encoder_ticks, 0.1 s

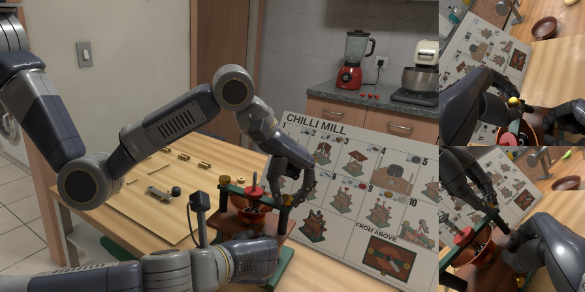R joints 66 -19 -62 99 37 -32 16, 512 -36 987, 44 80 -41, 88 -48 1, 0, tips 19 34 124, 17 55 124, 6 44 73, -10 40 64, -21 40 58. L joints -40 45 21 79 -18 -85 1, 571 -34 1064, 0 0 -100, -97 26 0, 14, tips 21 -31 124, 24 -59 125, 6 -62 124, -10 -41 57, -22 -41 52. Torso joints 701. Base. Camera 270 -473 1392, 31 86 -40, 94 -33 3
2796,1831,1344,3171,2472,1683,2228,0,19,34,124,17,55,124,6,44,73,-10,40,64,-21,40,58,1591,2563,2281,2952,1848,1083,2062,14,21,-31,124,24,-59,125,6,-62,124,-10,-41,57,-22,-41,52,701,0,0,2048

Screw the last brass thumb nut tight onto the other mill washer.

2803,1835,1337,3158,2462,1682,2232,3,15,33,124,15,60,125,6,44,73,-10,41,64,-21,40,58,1593,2565,2283,2948,1850,1085,2060,0,12,-39,121,23,-55,124,6,-59,123,-10,-42,56,-22,-42,51,701,0,0,2048
